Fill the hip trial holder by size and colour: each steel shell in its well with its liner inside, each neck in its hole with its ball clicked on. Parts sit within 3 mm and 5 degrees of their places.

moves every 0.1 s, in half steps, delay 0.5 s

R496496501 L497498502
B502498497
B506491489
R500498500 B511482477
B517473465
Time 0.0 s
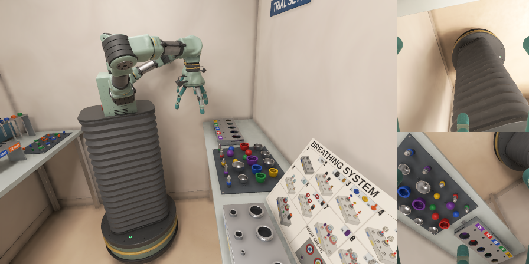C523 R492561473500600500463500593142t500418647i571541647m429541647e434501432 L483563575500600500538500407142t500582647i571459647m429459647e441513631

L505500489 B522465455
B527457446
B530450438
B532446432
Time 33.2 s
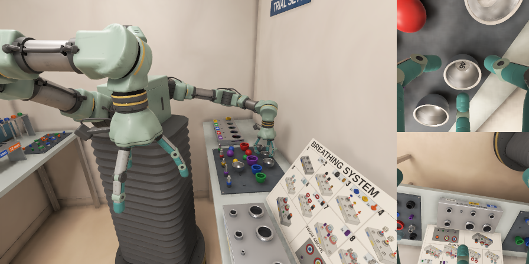C523 R468561342500600500531500595142t500418647i571541647m429541647e397501347 L581636497500600500554500584058t500537646i532481646m468482646e536572552

Lt500496500i497502500m504502500
Lt500501500i501500500
Lt500498499i497502499
Lt500493498i490506497m508505497
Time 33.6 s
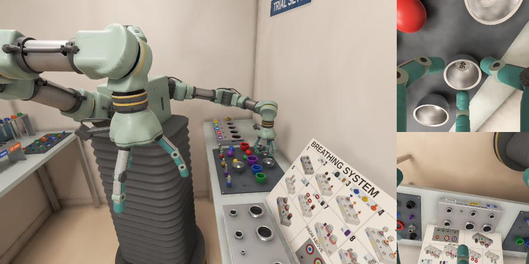C523 R468561342500600500531500595142t500418647i571541647m429541647e397501347 L581636497500600500554500584048t500531646i528484646m473484646e536572552

Lt500487496i484509494m514508494
Lt500487495i484509493m515509493
L497488502
L497472502
L494454516500498500500t500488496
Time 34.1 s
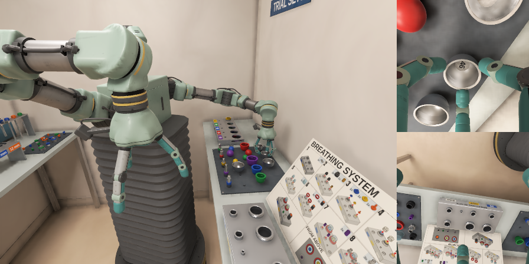C523 R468561342500600500531500595142t500418647i571541647m429541647e397501347 L581636497500600500554500584044t500530646i527485646m475486647e536572552

L490444538
L480446570
L473460599500498500500
L467476620500496500500
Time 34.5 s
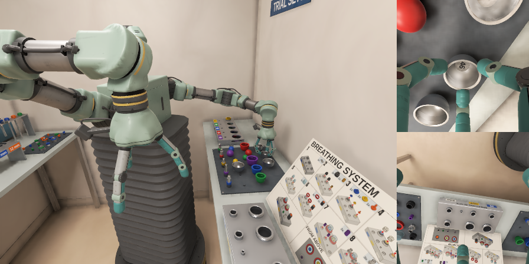C523 R468561342500600500531500595142t500418647i571541647m429541647e397501347 L581636497500600500554500584040t500528646i525485646m476486646e536572552

L463490630
L463496630500496500500
L463498630500496500500i486510494
L465498629501496502500
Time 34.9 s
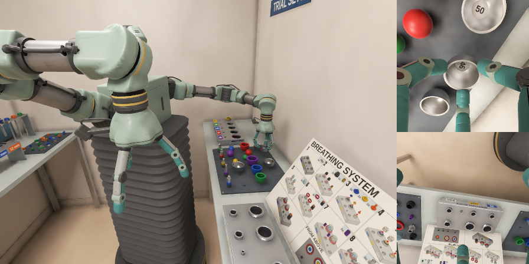C523 R468561342500600500531500595142t500418647i571541647m429541647e397501348 L580627502500600500554500584040t500528646i524485646m476487646e535567558

L463498630501496502500
L464496627501496502500
L462498628500496500500
L462498628500496500500
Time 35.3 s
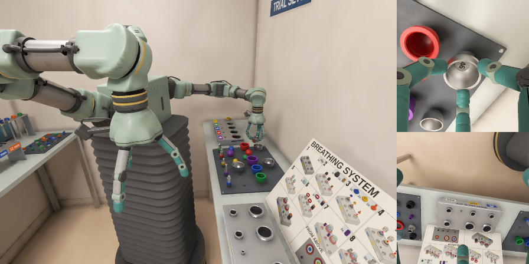C523 R468561342500600500531500595142t500418647i571541647m429541647e397501347 L574625525501600500552500586040t500528646i524485646m476487646e526564577

L463498630500496500500
L465496629500496500500
L464496627500496500500
L464498627500496500500
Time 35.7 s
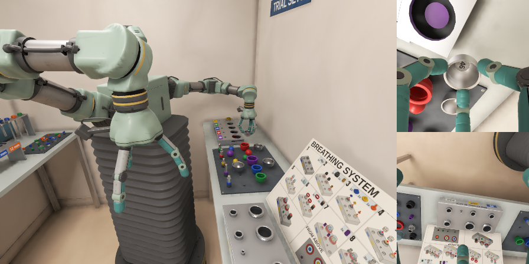C523 R468561342500600500531500595142t500418647i571541647m429541647e398501347 L567625548500600500549500587040t500528646i525486646m476487646e513561593

L464498627
L466498626500496500500
L465498622
L468502605502496499500
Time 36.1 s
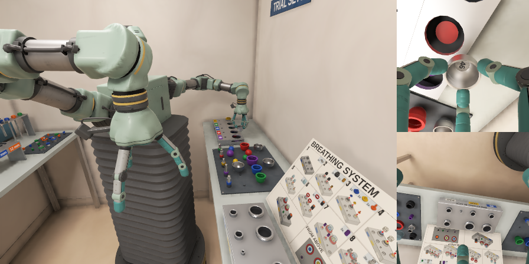C523 R468561342500600500531500595142t500418647i571541647m429541647e398501347 L561625572500600500547500588040t500528646i525486646m476487646e499556604

L475504583
L483504553
L491500526
hold
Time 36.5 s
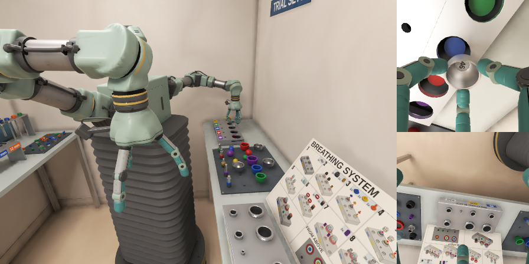C523 R468561342500600500531500595142t500418647i571541647m429541647e398501347 L555625595500600499545501589040t500528646i525486646m476487646e487551610

hold
hold
Li486511494m515508494
hold
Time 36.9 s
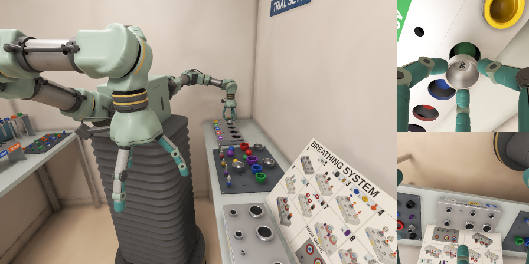C523 R468561342500600500531500595142t500418647i571541647m429541647e398501347 L550626611500600500544500590040t500528646i525486646m476487646e482548612

L498496497
hold
hold
hold
L499510498
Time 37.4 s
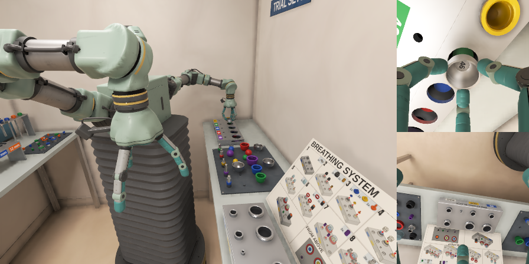C523 R468561342500600500531500595142t500418647i571541647m429541647e398501347 L550626612500600500544500590040t500528646i525486646m476487646e482548612

L502522499498500501500
L502530499
L500528500
L497522499
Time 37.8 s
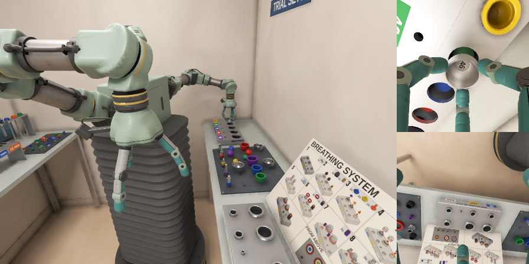C523 R468561342500600500531500595142t500418647i571541647m429541647e398501347 L550626612500600500544500590040t500528646i526486646m477486646e482548612

L497516499i484509493m513509494
hold
hold
L497498499
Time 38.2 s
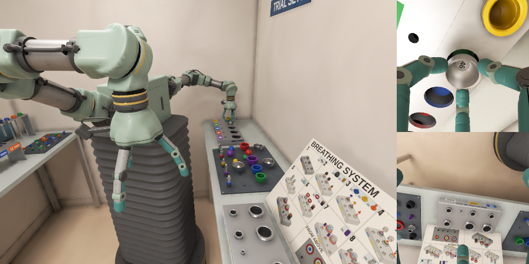C523 R468561342500600500531500595142t500418647i571541647m429541647e398501347 L550630612500600499544501590040t500528646i526486646m477486646e483549612

hold
hold
Lt500493498i492505498m507504498
L497498499500502500500t500499500i500500501m501500500
